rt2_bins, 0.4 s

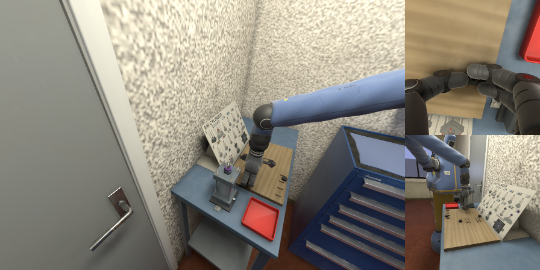R 653 -114 32, 1 0 -100, -96 28 -1, 6, tips 0 -18 158, 15 1 157, -15 19 161. Base. Camera 144 13 619, 81 17 -56, 20 -98 0

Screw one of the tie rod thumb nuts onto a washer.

0 128 128 144 128 128 128 255 128 128 128 128 128 128 128 128 128 128 128 128
